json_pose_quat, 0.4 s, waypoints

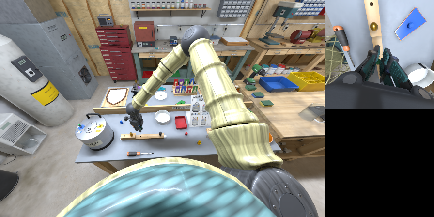R 612 -4 134, 1 0 -100, 76 -65 0, 11. Base. Head -20 48. Camera 125 -26 871, 63 -23 -74, -34 -94 0
{"arm": {"position": [0.612, -0.004, 0.134], "rotation": [0.000, -0.907, -0.420, -0.003], "gripper": 0.011}, "base": [0.000, 0.000, 0.000], "head": [-0.348, 0.839]}

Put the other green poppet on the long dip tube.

{"arm": {"position": [0.650, 0.119, 0.202], "rotation": [0.001, -0.868, -0.496, -0.003], "gripper": 0.008}, "head": [-0.346, 0.838]}
